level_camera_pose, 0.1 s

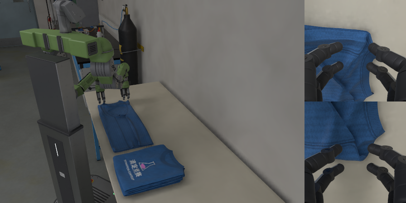R -233 913 1873, 0 100 0, -34 0 94, 39, tips 19 -28 147, 18 27 147, -18 27 147, -18 -28 147. L -423 913 1803, 0 100 0, -35 0 94, 40, tips 18 28 147, 18 -28 147, -18 -28 147, -18 28 147. Base. Camera 982, 0 46 89, 100 0 0
R442728718500600500466500594039t500500500i500500500m500500500r500500500 L394728701500600500465500594040t500500500i500500500m500500500r500500500 B500500500

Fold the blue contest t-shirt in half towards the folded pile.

R442730718500600500466500594039 L394730701500600500465500594040
